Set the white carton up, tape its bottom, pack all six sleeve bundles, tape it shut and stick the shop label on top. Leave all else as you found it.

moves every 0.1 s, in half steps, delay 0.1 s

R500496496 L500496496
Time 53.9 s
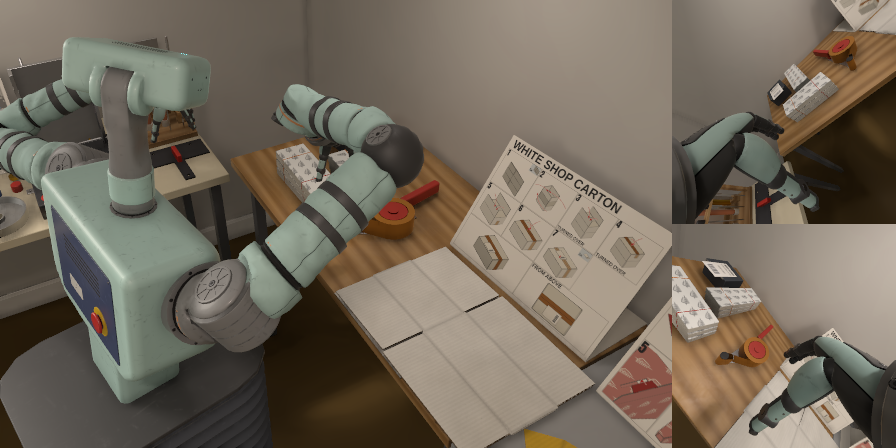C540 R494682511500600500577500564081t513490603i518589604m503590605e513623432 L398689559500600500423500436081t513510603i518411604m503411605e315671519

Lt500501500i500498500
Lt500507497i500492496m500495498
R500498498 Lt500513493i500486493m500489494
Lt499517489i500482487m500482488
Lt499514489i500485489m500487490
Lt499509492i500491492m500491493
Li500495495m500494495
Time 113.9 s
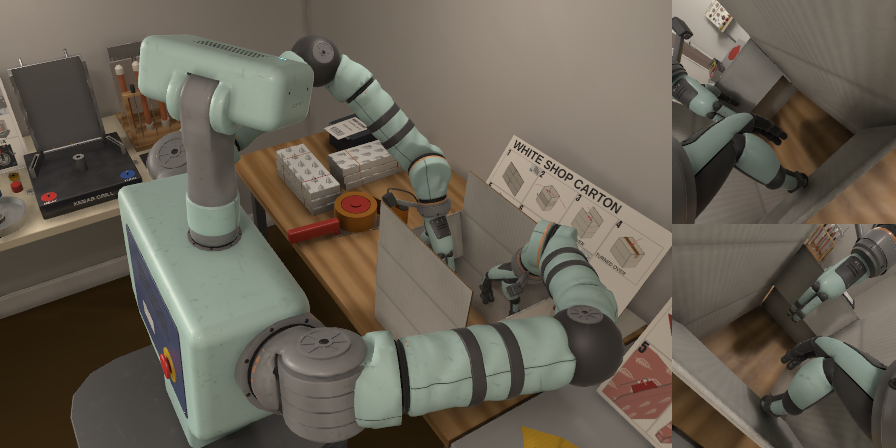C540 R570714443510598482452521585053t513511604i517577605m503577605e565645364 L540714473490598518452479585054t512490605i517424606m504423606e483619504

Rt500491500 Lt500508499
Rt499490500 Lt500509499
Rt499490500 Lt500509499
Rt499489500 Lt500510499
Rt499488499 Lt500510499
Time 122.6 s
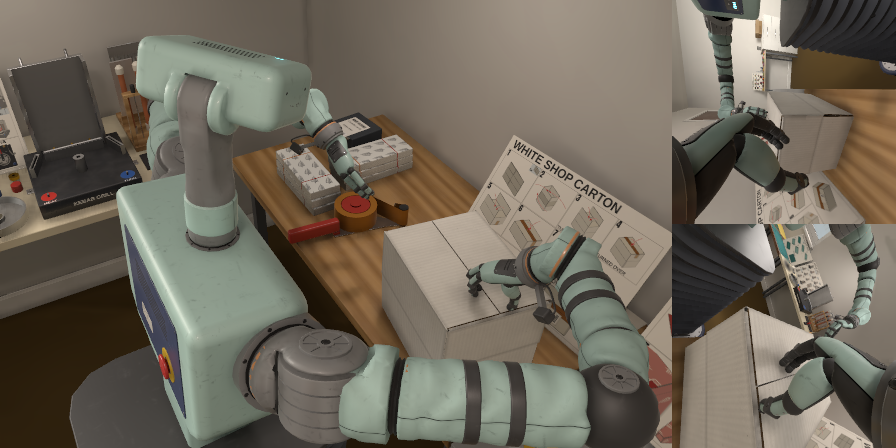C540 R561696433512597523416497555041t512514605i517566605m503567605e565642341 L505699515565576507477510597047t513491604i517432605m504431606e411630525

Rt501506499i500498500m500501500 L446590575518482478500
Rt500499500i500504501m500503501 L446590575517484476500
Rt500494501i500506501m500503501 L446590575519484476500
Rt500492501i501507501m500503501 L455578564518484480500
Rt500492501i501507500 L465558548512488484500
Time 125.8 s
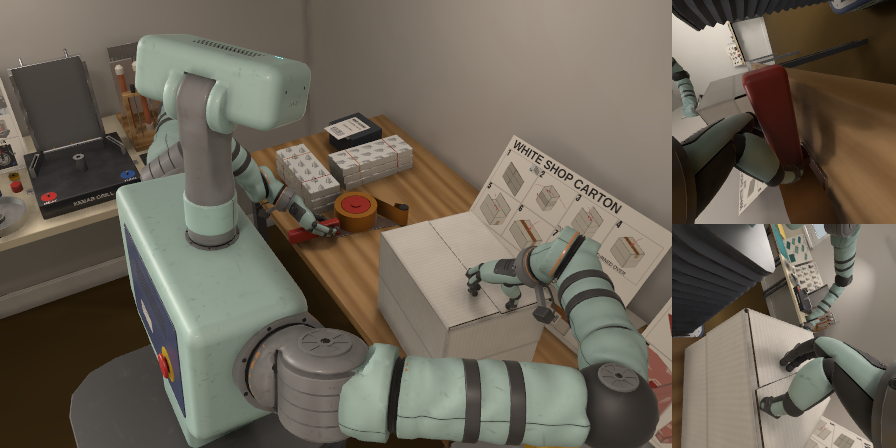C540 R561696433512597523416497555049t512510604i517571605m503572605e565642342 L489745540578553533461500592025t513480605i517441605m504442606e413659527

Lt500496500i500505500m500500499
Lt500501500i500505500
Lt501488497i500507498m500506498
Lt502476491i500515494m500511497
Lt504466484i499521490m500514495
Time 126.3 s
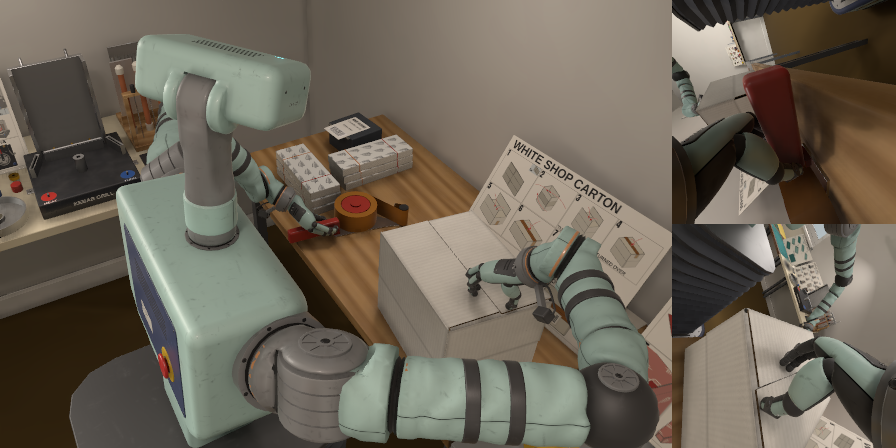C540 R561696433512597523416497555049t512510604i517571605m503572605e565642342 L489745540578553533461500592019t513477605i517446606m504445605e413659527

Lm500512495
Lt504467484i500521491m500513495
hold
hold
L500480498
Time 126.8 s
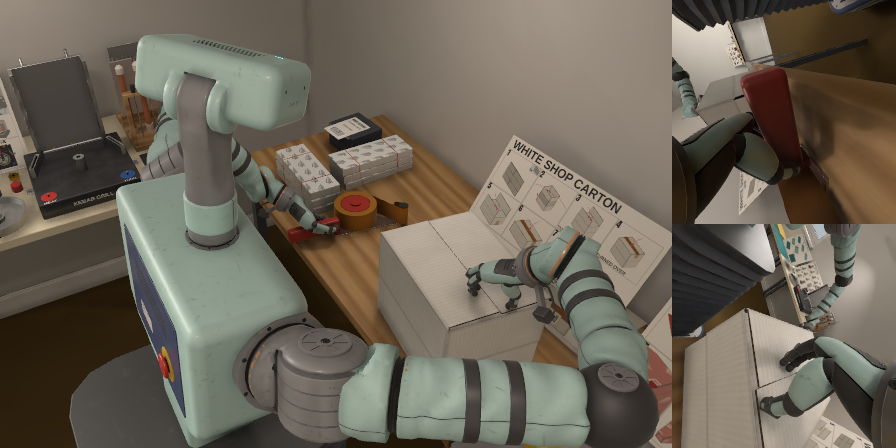C540 R561696433512597523416497555049t512510604i517571605m503572605e565642342 L489745540578553533461500592016t512475604i513447605m503447605e413658527

R502504498 L502462496502500500500
L505440493506506501500
L509420489512512503500t500468484m501510495
R502506496 L516402484523522503500t496468484i503522490
L524390479531532504500
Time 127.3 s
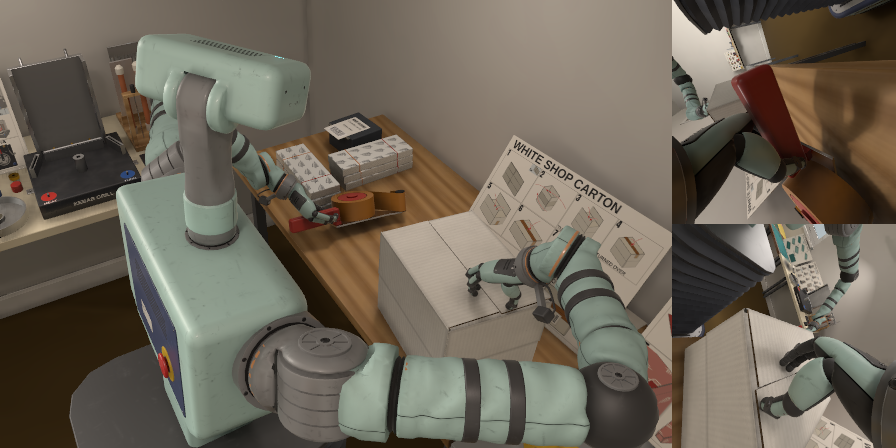C540 R561696433512597523416497555050t512509604i517571605m503572605e565642341 L490731539579553532467493594013t521475604i513447605m503451604e409644526

L531388474539540506500t491468484m501507497
L537392470545546505500i497521491
L540394467547548505500
L540396467547548507500i493518492m500513494
L542398467547548507500t502468484i491515493m499517492
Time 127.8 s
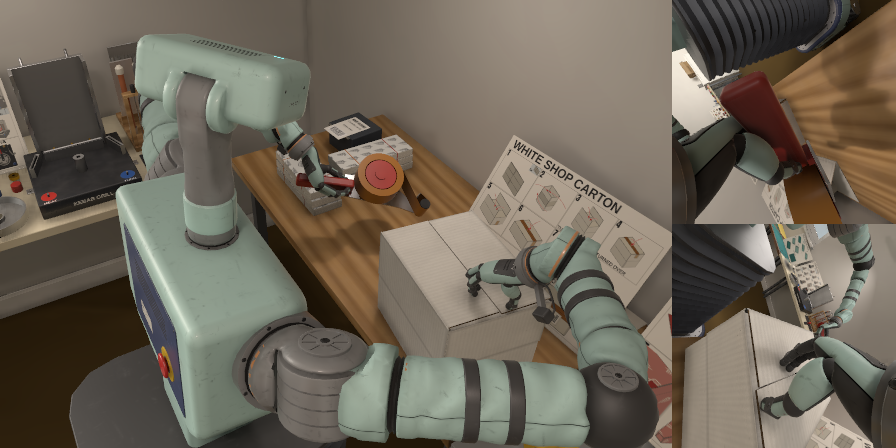C540 R561696433512597523416497555049t512510604i517571605m503572605e565642341 L498705532585548520502460591016t511475604i526450605m505445606e407631524

L546400466547548507500
L548404464549548506500t508469486i498519492
L548406462549548506500e545478507
L550406460547548507500
L551406458547546507500
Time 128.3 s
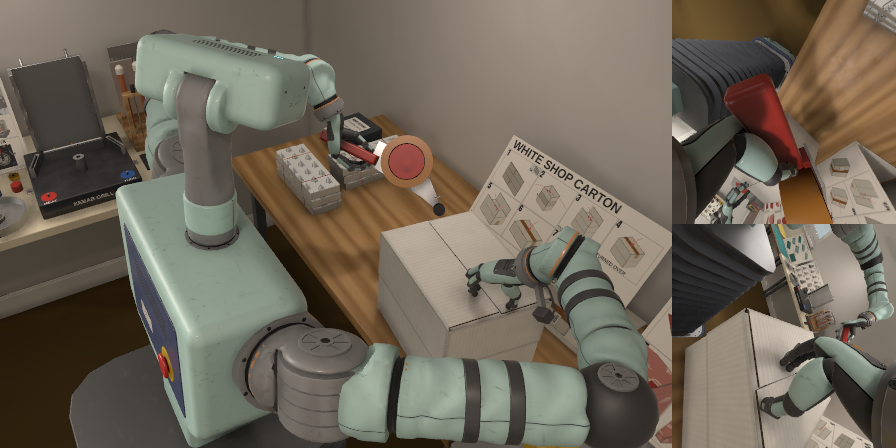C540 R561696433512597523416498555049t512510604i517571605m503572605e565642341 L510680522586551502541427555016t508475604i516447605m501445605e413625524

L551406458547546507500
L551406458547548507500t507468485i501521491
L551406458547548507500
L551406458547548505500e576444477
L549410458545548505500t507468485i492517492
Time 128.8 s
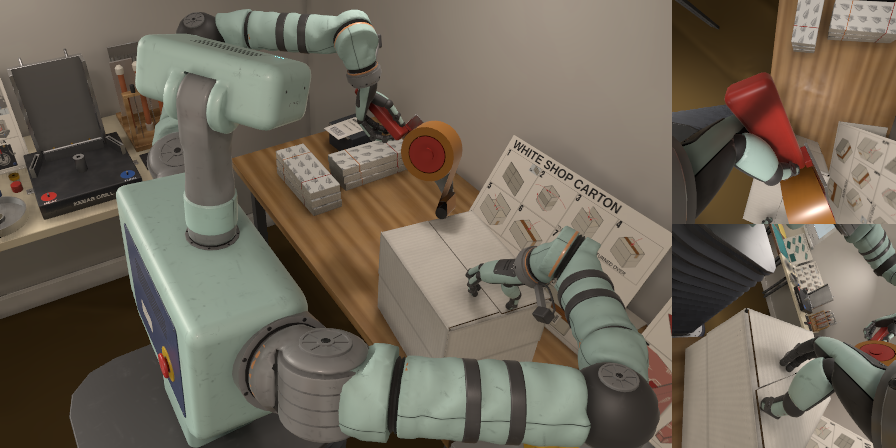C540 R561696433512597523416498555049t512510604i517571605m503572605e565642341 L525654510578561487560421489015t509475604i526450605m502445606e436612522

L544414461545546507500
L536430468547546507500t510468484i492517491
R500506498 L529444472547546505500
L521464475543542505500t511468484m503517492
L515482472537536506500
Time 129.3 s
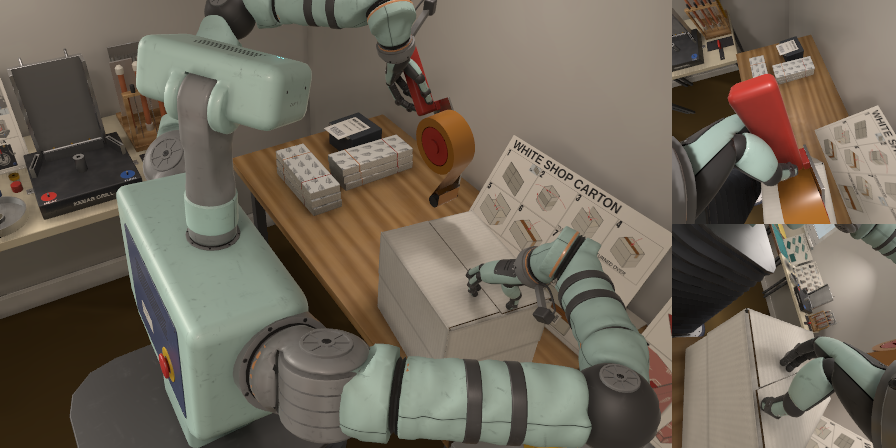C540 R561696433512597523416497555049t512510604i517572605m503572605e565642342 L534637502568572484550440437016t508475604i519448605m501445606e447601514

L517492460531528506500
L520500447525520505500t512468485i498520491
L524504433519512504500
L529506420515504504500
L530508416510502503500t509466484i503518493m500513495
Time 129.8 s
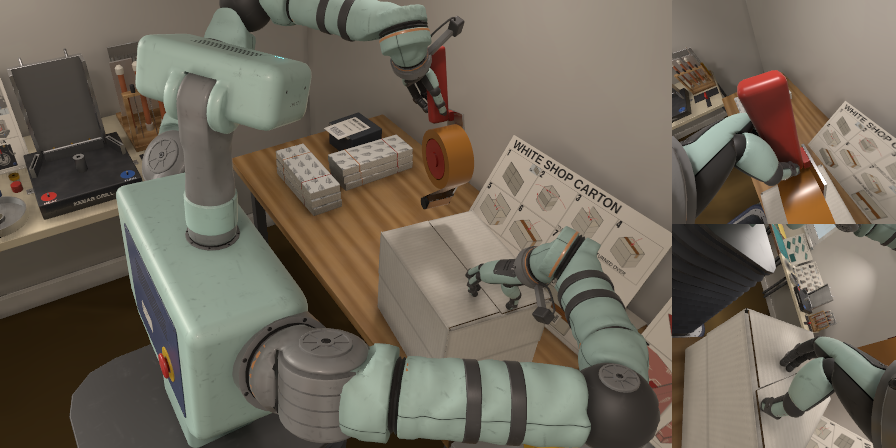C540 R561696433512597523416497555050t511509604i517571605m503572605e565642341 L541637488559580492534466412016t513476605i514448604m504448604e460594503

L531508420508500503500
L526508427506500503500
L521508435504500502500t503466483i499520491m501510495
L518508450502500500500
L513510460502500500500
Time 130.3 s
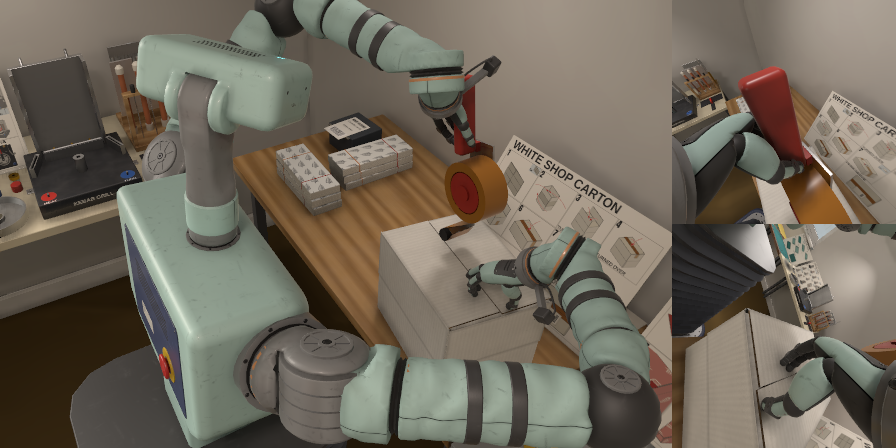C540 R561696432512597523416497555049t511510604i517572605m503572605e565642342 L548640470556583498535474410016t515477605i518448605m503449605e473592491

L509512471
L506512479i502519492
L502510486
L501510492
L500512496
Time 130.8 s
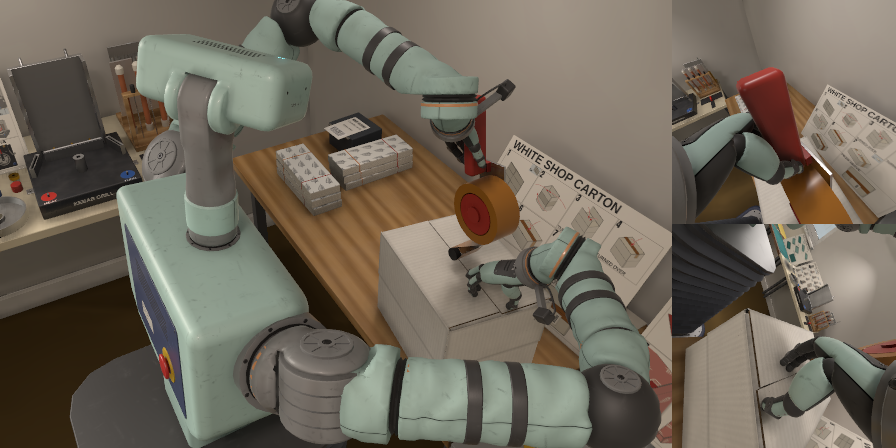C540 R561696432512597523416497555049t511510604i517572605m503572605e565642341 L551645462556583499536476410016t514476605i517448605m504449604e479593486

L498512498
L498510500
L498508500
L496504498
L496502498
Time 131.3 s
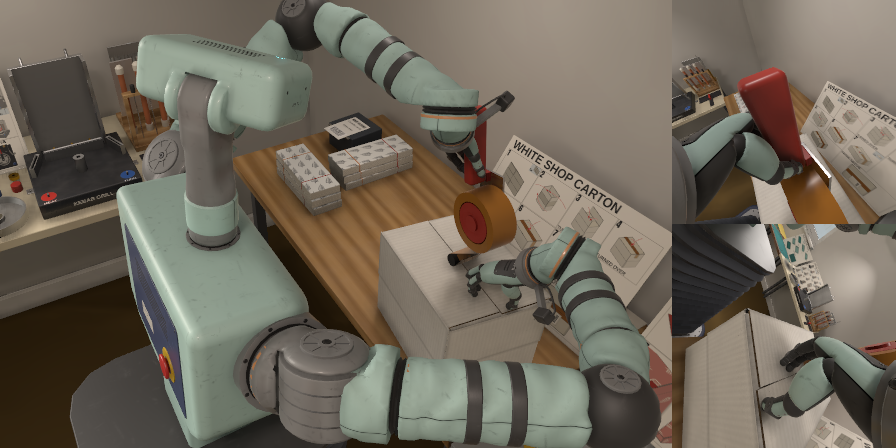C540 R561696432512597523416497555049t511510604i517572605m503572605e565642341 L551649461556583499535475410016t514476605i517448605m504448604e480595486

Lt503466484
hold
hold
L499492506
L495482511
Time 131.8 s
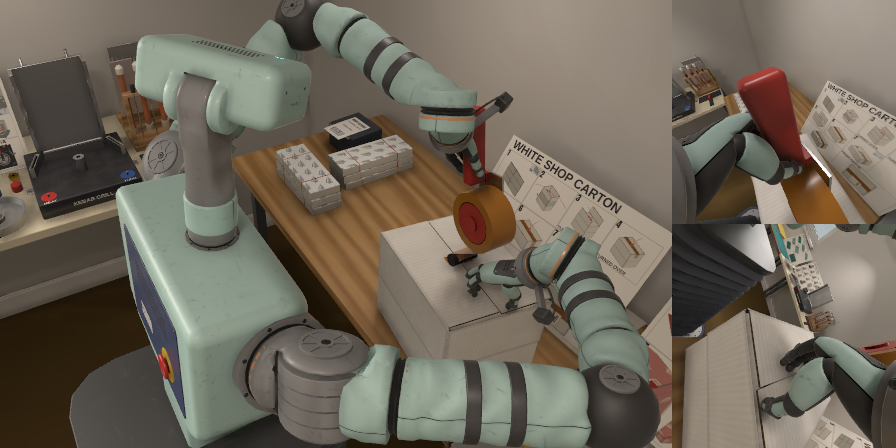C540 R561696432512597523416497555049t511510604i517572605m503572605e565642342 L551648462556583499535475410016t513476605i517448605m504448604e480595487

L492480515
L490486517
L490494519
L490502519
L493510513
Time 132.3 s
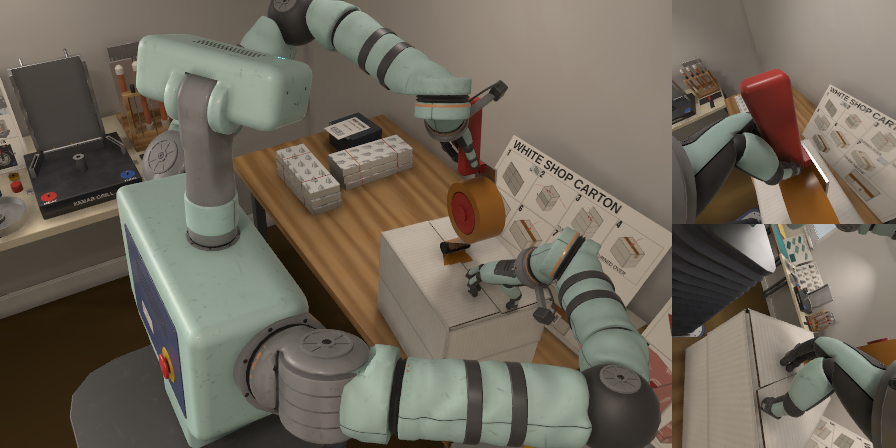C540 R561696432512597523416497555049t511510604i517572605m503572605e565642341 L549647467556583499535475410016t511476604i517448605m504447605e476594490

L495512507
L496506500
hold
hold
hold
L500492502
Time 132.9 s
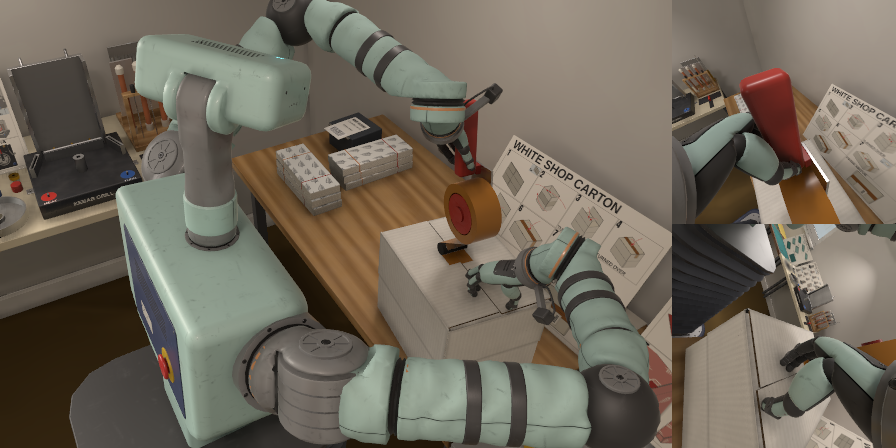C540 R561696432512597523416497555049t511510604i517572605m503572605e565642342 L548649467556583499535475410016t512476604i517448605m504447605e476595491

L499482506
L496480515t507466483m500513494
L489486523
L485496528
L487502526
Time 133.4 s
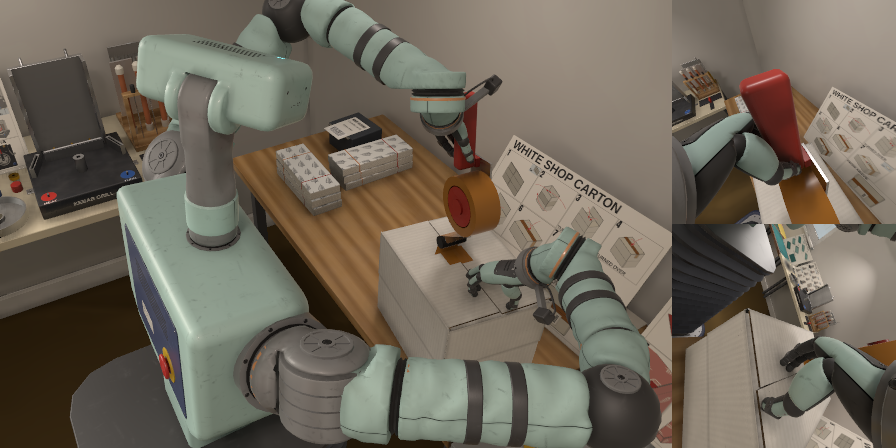C540 R561696432512597523416497555049t511510604i517572605m503572605e565642341 L547646471556583499535475410016t512476604i517448605m503447605e473594494

L492508517
L495512507
L498506502
hold
hold
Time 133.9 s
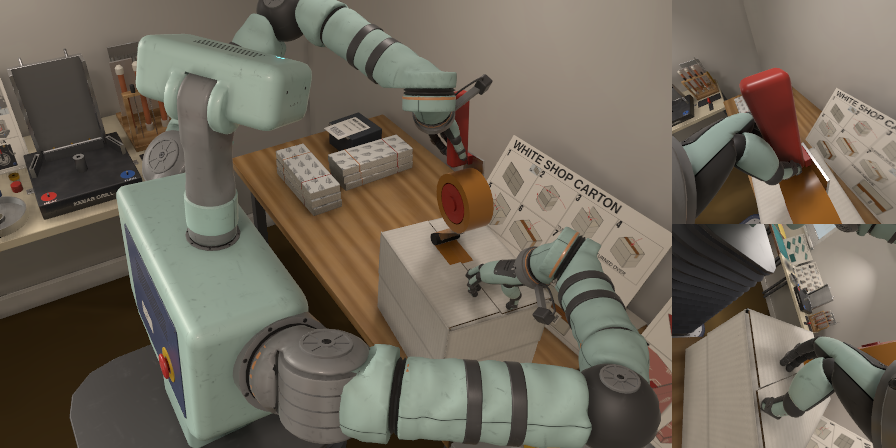C540 R561696432512597523416497555049t511510604i517571605m503572605e565642342 L546648475556583499535475410016t512476604i517448605m503448604e472595496

L498492502
L497482506
L494480515
L490486519
L489494523
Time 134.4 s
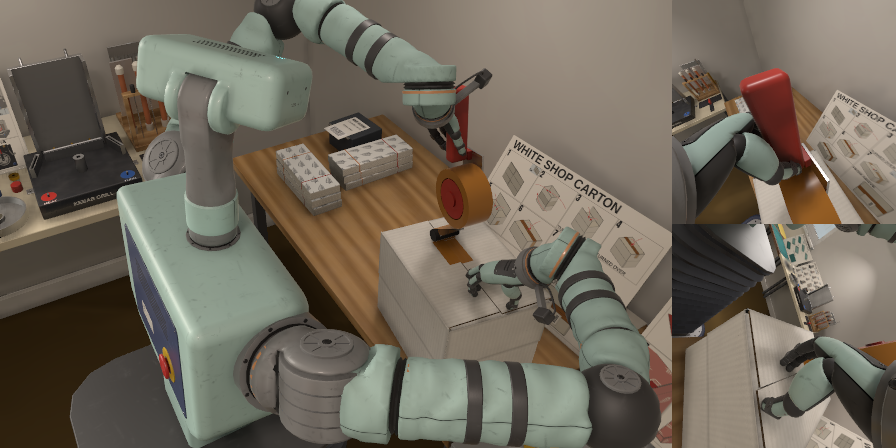C540 R561696432512597523416497555049t511510604i517572605m503572605e565642341 L545646477556583499535475410016t512476604i517448605m503447604e469594497

L489502523
L490510517
L495512507
L498506500
hold
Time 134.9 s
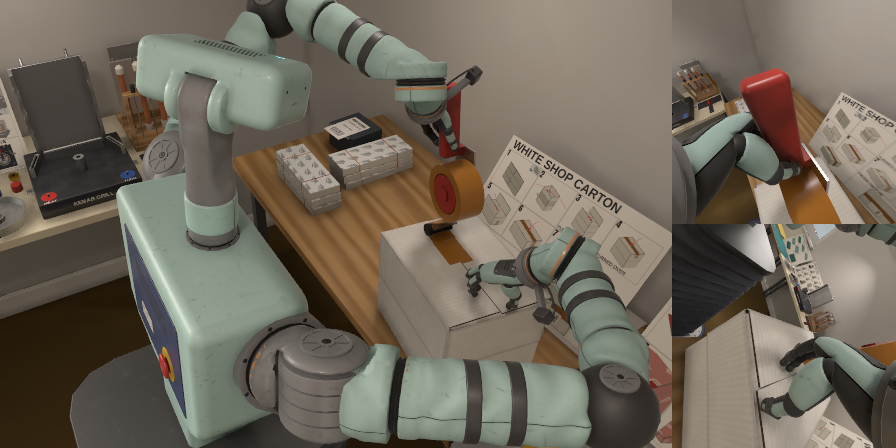C540 R561696432512597523416497555050t511510604i517571605m503572605e565642341 L543648482556583499535475410016t512476604i517448605m503448604e467595500

hold
hold
L498490502
L497482506
L493480513t508466483
L490486519
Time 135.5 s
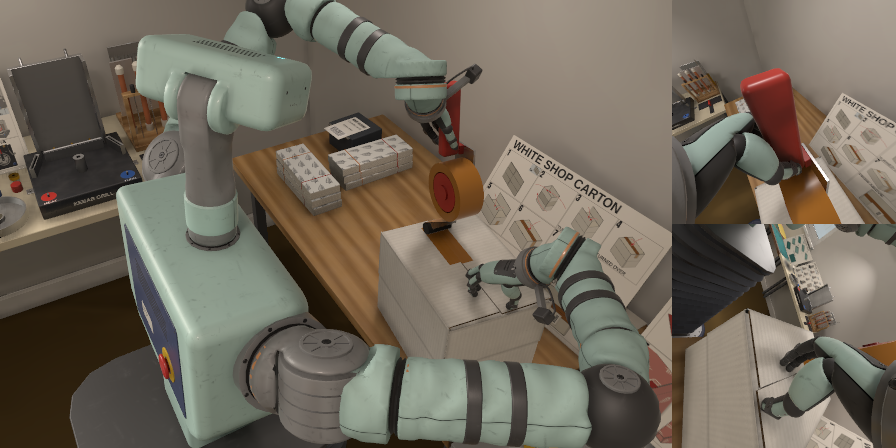C540 R561696432512597523416497555049t511510604i517572605m503572605e565642341 L543647483556583499535475410016t512476604i517448605m503447604e465595501

L489494523
L489502525
L492508517
L495512507
hold
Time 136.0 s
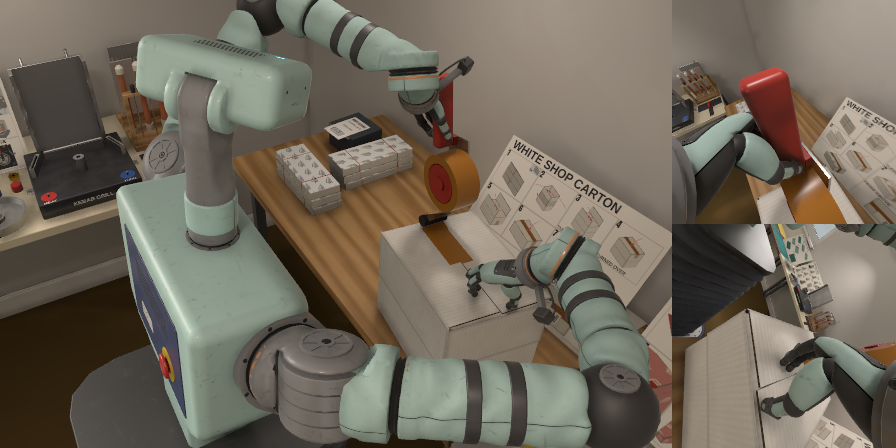C540 R561696433512597523416497555050t511510604i517571605m503572605e565642341 L541648488556583499535475410016t514476605i517448605m503448604e462596504

L498500498
hold
Lt504465482m501511495
L500498500
L498494504498500498500
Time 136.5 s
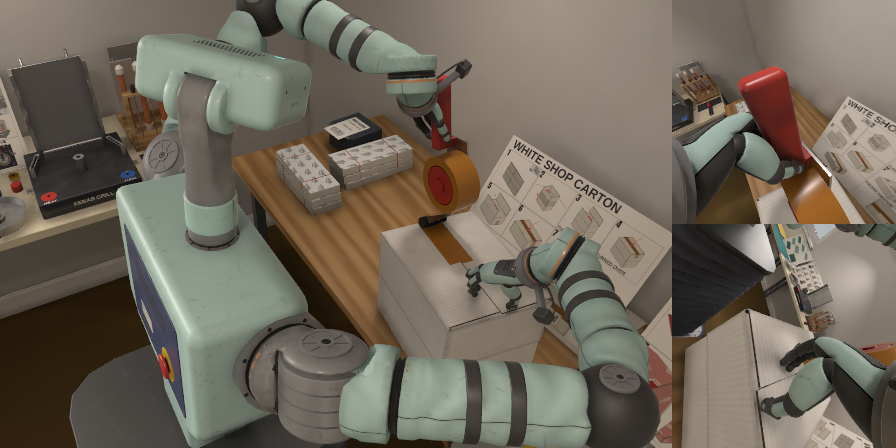C540 R561696432512597523416497555050t511510604i517571605m503572605e565642342 L541649489556583499535475410016t515476605i517448605m503449604e462596504

L495490509496500498500t504466483
L490490519489500495500
L486492532481500492500
L478498549471500489500
L471506566462500486500
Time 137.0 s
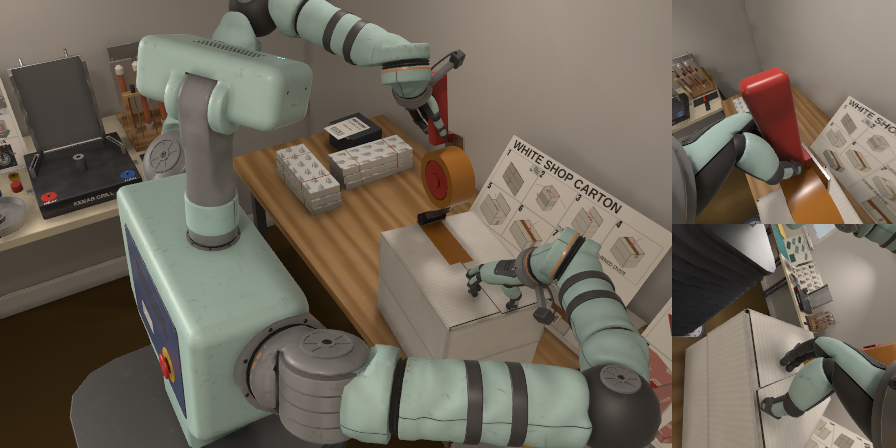C540 R561696432512597523416497555049t511510604i517572605m503572605e565642341 L539648494559580490534464413016t513476604i517448605m504448604e453601512

L467518580455500481500
L464530591447500478500
L461546595443500476500
L461560595439500477500
L464574589439500477500
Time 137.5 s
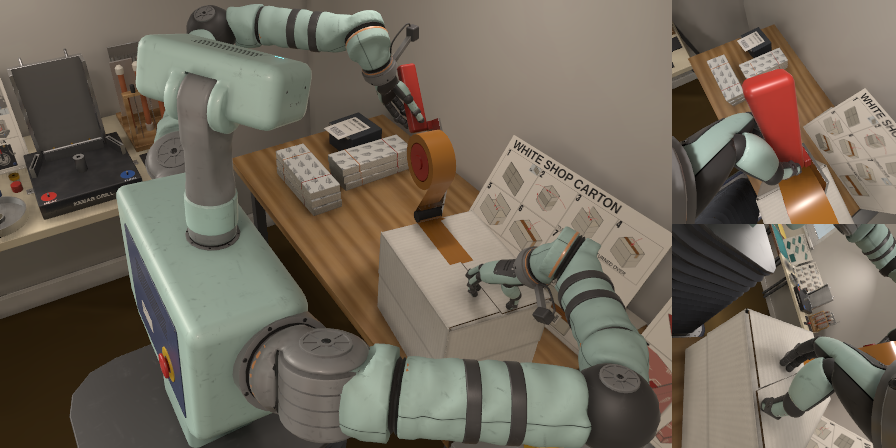C540 R561696433512597523416497555050t511509604i517571605m503572605e565642341 L531655514571559461525427436016t512476604i517448605m504447605e433616523

L469584578441500475500
L475594565441498475500
L480598553443498476500t509466483m500514494
L486596538449498478500
L493590525454500481500
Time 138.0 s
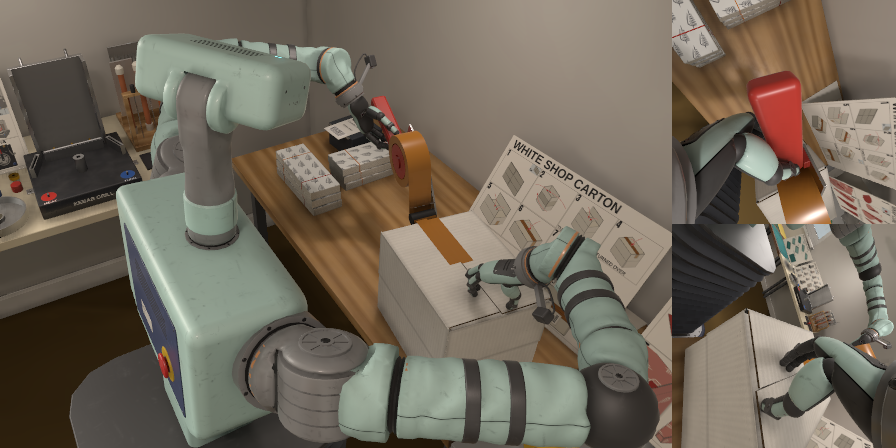C540 R561696433512597523416497555050t511509604i517571605m503572605e565642341 L523681535579510440504401490016t510475604i518448605m505446605e424637528

L495578513462500484500
L498562502470498487500t511466482e529558503
L500544496477498493500
L501528492483500494500
L503514488
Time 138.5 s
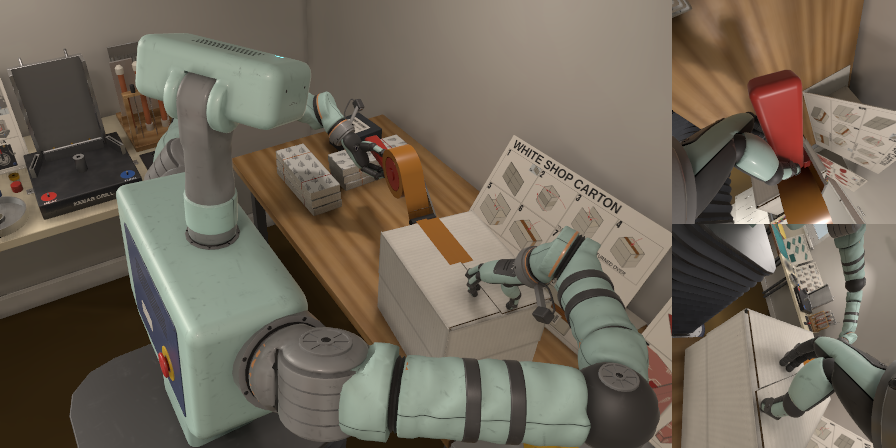C540 R561696433512597523416497555050t511509604i517571605m503572605e565642341 L523699538579483441493402519016t512476604i518448605m505446604e430652529

L504504485496500498500
hold
hold
hold
L500498498
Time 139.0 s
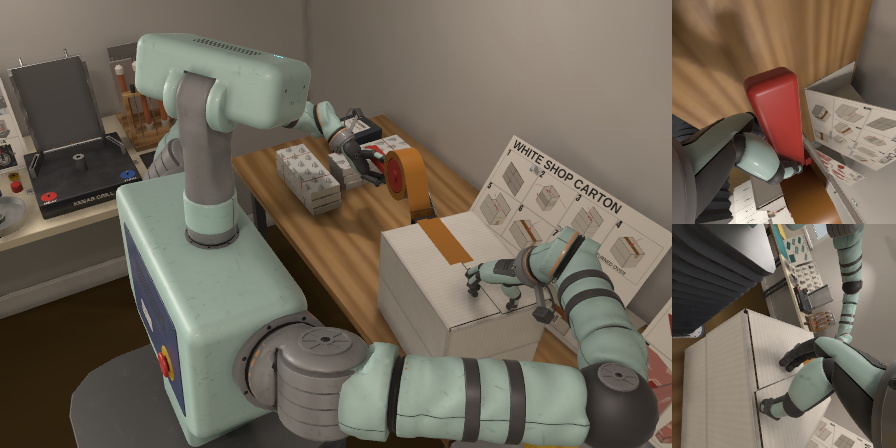C540 R561696433512597523416497555051t512508604i517570605m503572605e565642341 L523700537579481441492403521016t514476604i518448605m505447604e430653529

L496504504
L496514504
L496522502
L500524496
L503520490
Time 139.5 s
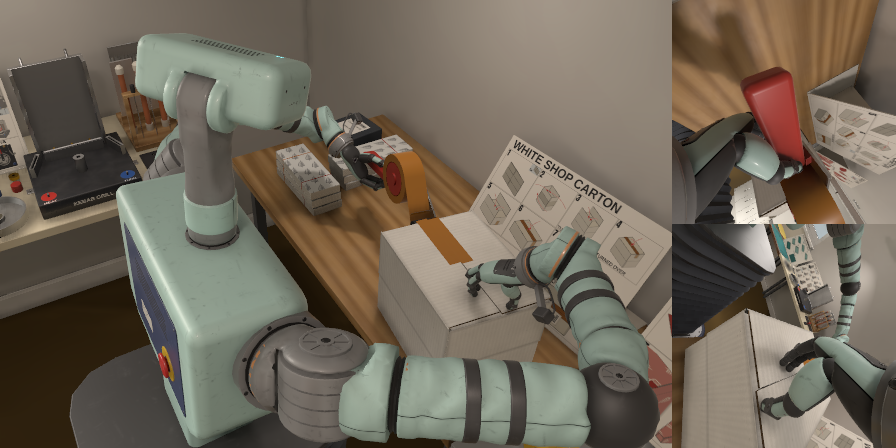C540 R561696433512597523416497555050t511509604i517571605m503572605e565642341 L522706538578481441492403521016t515476604i518447605m505447604e432657529

L505512487
L504502485
L503498488
hold
Lt504466483m499512496
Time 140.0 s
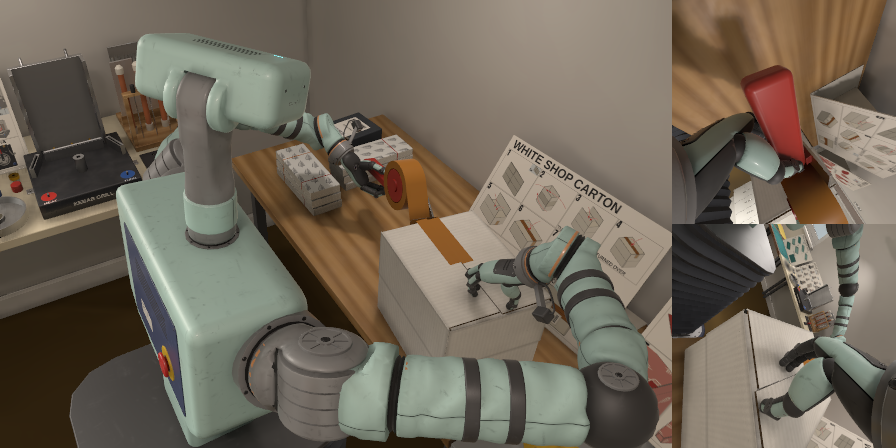C540 R561696433512597523416497555051t512508604i517570605m503572605e565642341 L522709537579481441492403521016t516476604i518447605m505448604e432658528

L505492489
L503492492
L498496496
L494500503
L496500504
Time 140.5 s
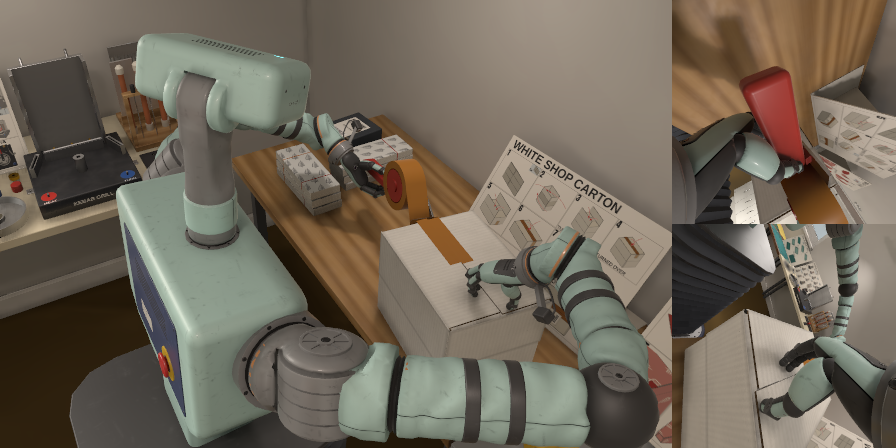C540 R561696433512597523416497555050t511509604i517571605m503572605e565642341 L522709537579481441492403521016t515476604i517447605m503447605e432658528

L498498502
L500496496
L501496492
L503494488
L504494483
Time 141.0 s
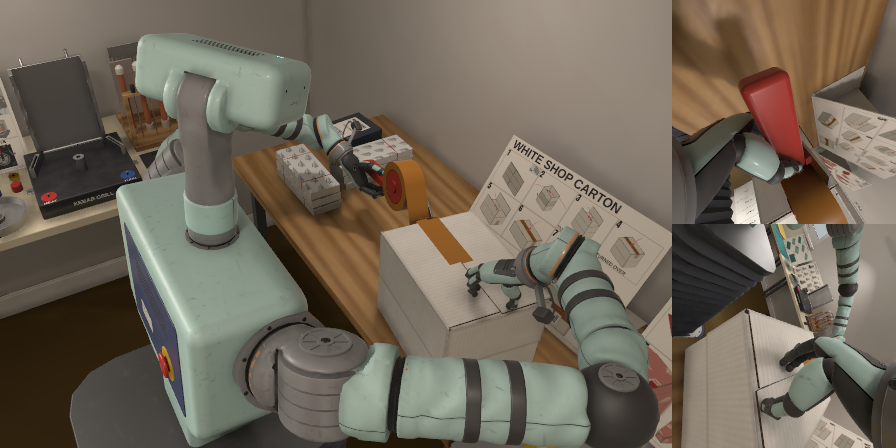C540 R561696433512597523416497555050t511509604i517571605m503572605e565642341 L522709537579481441492403521016t515476604i517447605m503447605e432658528

L504496485
L505494487498500498500t503466483m501512495
hold
hold
L498494504
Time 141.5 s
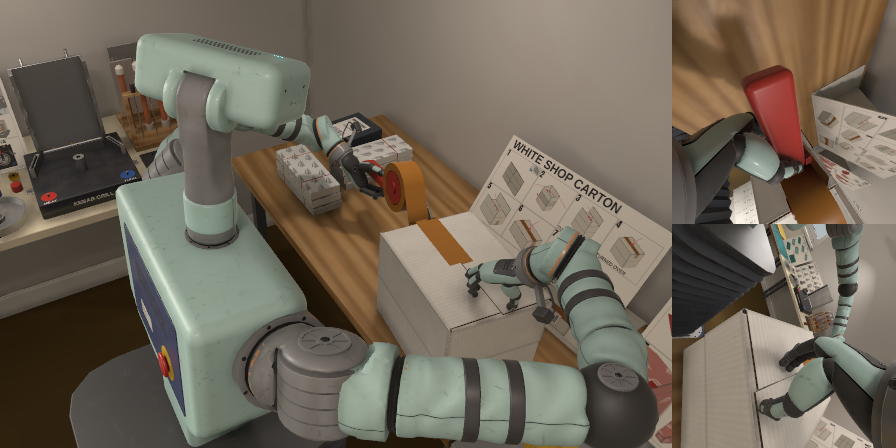C540 R561696433512597523416497555051t512507604i518570605m503572605e565642341 L522709537579481442492403521016t515476604i518447605m505448605e432658528

L494492517
L486476534502500502500
L477462545502498504500
L474462535493490509500
L470474518480480516500i499519492m499515493
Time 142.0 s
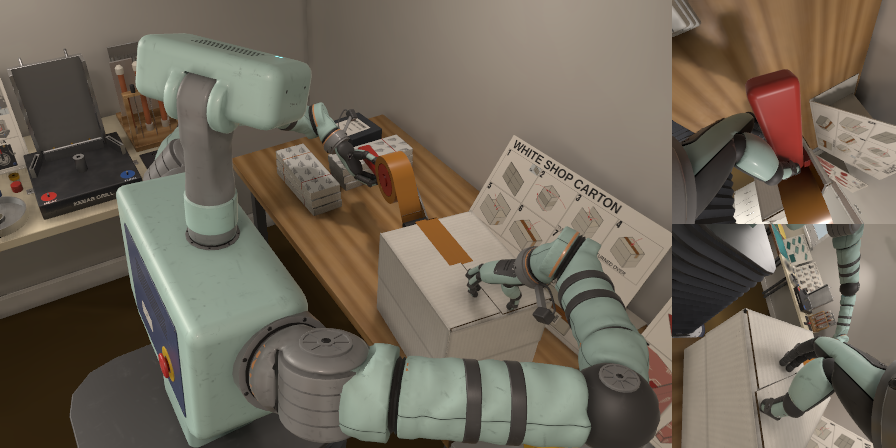C540 R561696433512597523416497555051t511508604i517571605m503572605e565642341 L518704546581484444495402521016t511475604i518447605m505445605e431655529

L468496500466474520500
L467516490456468523500
L468522486452466524500e465488496
L466522484452466524500e470486498
L466522484452466524500
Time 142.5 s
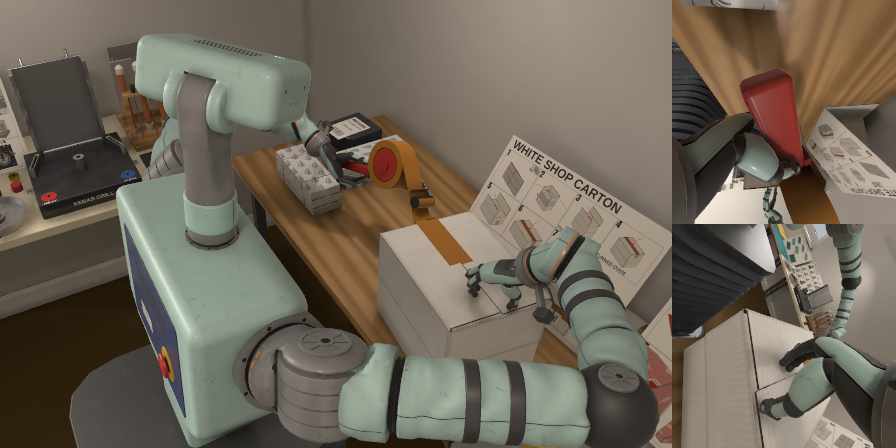C540 R561696433512597523416497555051t511508604i517570605m503572605e565642341 L509708545597489477504418557016t513475604i517447605m504447605e420651528

L468520484452466524500
L468520484452466524500
L468520484452466524500
L470520483454466523500t501467483m501511495
L470518485454466521500
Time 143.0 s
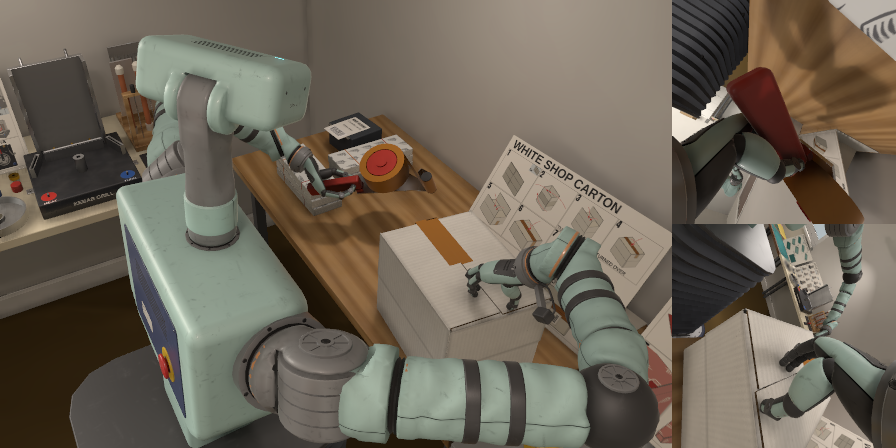C540 R561696433512597523416497555051t511508604i517570605m503572605e565642341 L500716543599511512495452587015t519475604i517446605m504449604e413647527

L470520485454466521500
L470518487454468523500
L470518487456468523500t497467483
L472520487458468521500
L477534489464472516500t495467484m499509496
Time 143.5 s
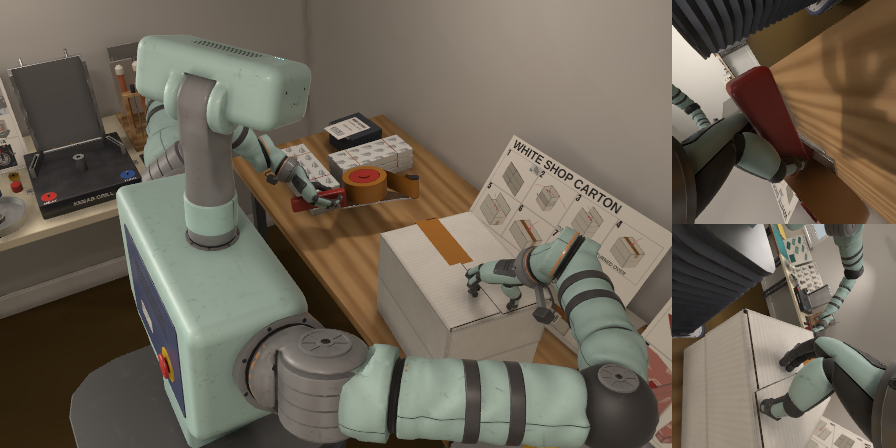C540 R561696433512597523416497555051t511508604i517570605m503572605e565642341 L492724541585542531471489595015t520475604i517447605m505450604e408644526

L481548492471478513500
L489558495485488508500
L496560496496496502500t494467484m501509496e523546505
L500550496e523540503
L500536498
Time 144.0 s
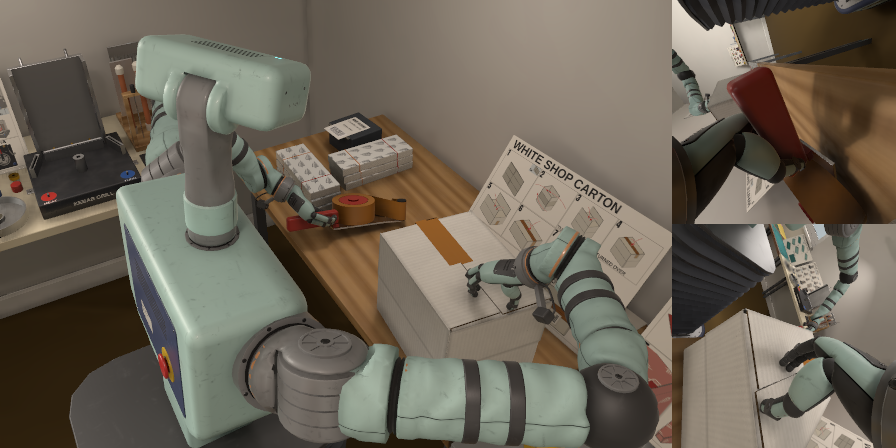C540 R561696433512597523416497555051t511508604i517570605m503572605e565642341 L489740540578553533461500592015t516475604i517447605m504448605e412654527

L498524498
L500516498m500513494
hold
L500500498
hold
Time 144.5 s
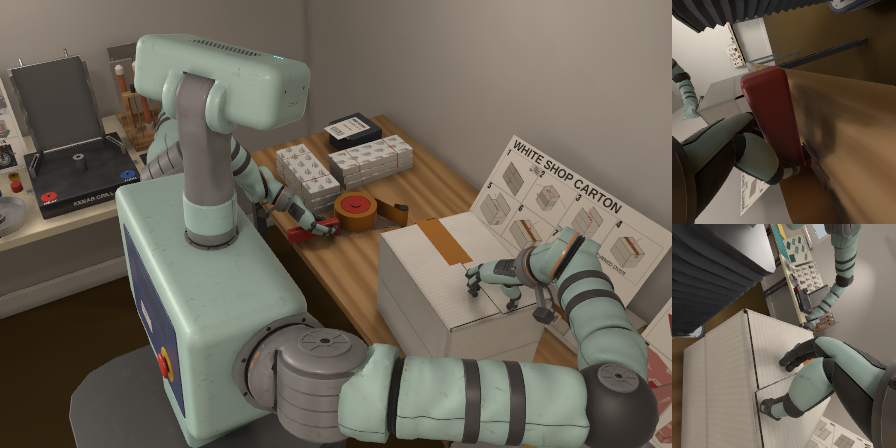C540 R561696433512597523416497555051t511508604i517570605m503572605e565642342 L489745540578552533461500592016t512475604i517447605m504446605e414658527

hold
L500496498498498502500t500475490i500515495m500511496
Lt500491498i500505499m500504499
Lt500501500i500499500m500499500
Lt500501500
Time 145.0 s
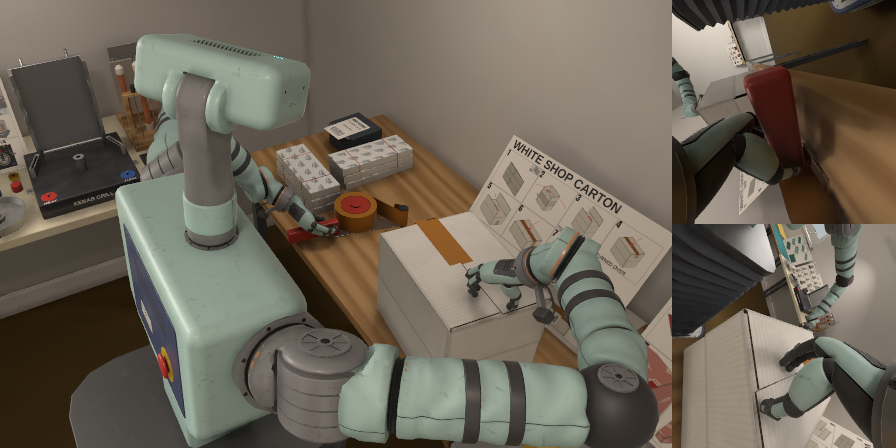C540 R561696433512597523416497555051t511508604i517570605m503572605e565642342 L489745540578553534460500592018t512477605i517446605m505446606e414658527

Lt500501500i500498500m500498500
Lt500501500i500498500m500498500
Lt500506500i500494500m500494500
Lt500510499i500491500m500491500
Lt500507500i500494500m499494500
L500498498
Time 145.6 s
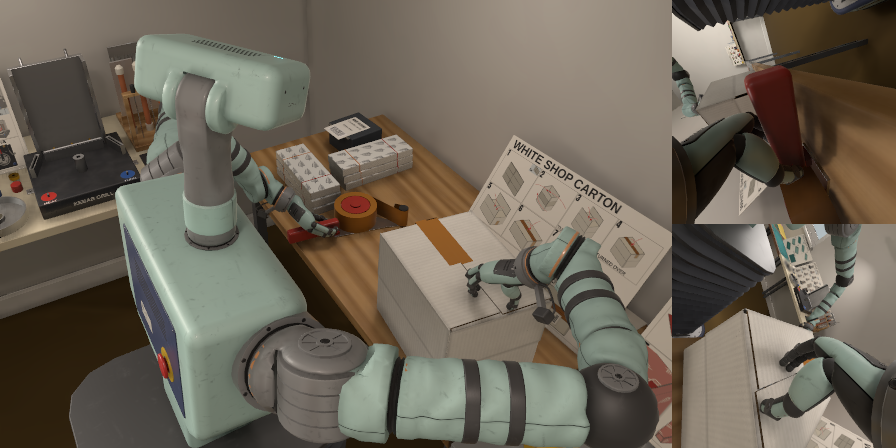C540 R561696433512597523416497555051t511508604i517570605m503572605e565642342 L489745540578553534460500592034t512484604i517438605m505438606e414658527

Lt501500500
hold
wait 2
R513486505504504504500t501499501 L500472498t500505500i500494500m500494500
R528466515511510509500t501497501i500503501m500502500 L502444496500502500500t500511500i500489500m500489500
R554450530522522520500t501496500i500504500m500503500 L504418481494506503500t500512500i500488500m500488500
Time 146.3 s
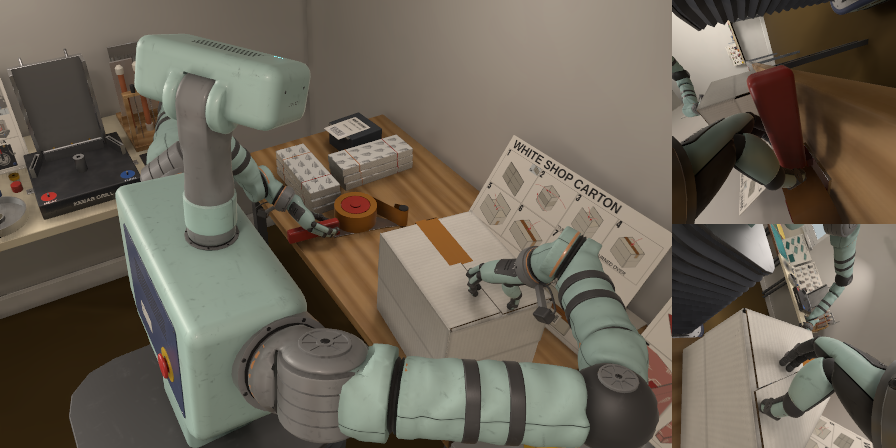C540 R563694434510596525418494557052t512507604i518571605m503572605e565642342 L489741540578553534460500592041t513487604i517434605m504434606e412653527

R576448544532532531500t501496500i500504500m500503500 L506402465487508506500
R587468552536538536500 L509402443475514511500
R591494554538538536500 L515410422465522514500
R576510544532532529500 L518416413459524515500
R554514532524526519500 L520424411460522517500
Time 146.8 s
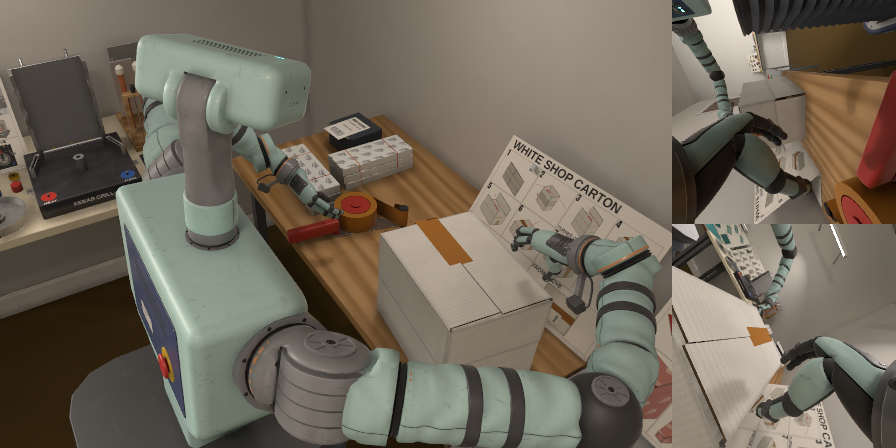C540 R584686448494586551445455570060t513503605i518576605m503575605e565656349 L492717525575565512471516594061t513498604i517424605m504424606e407636525

R528508517513516509500 L527432404465520514500
L532440398471518511500
R498496498502502500500 L536446395473518511500
R498496496 L540452395475516509500e540502511
L542454394475514509500e548502513
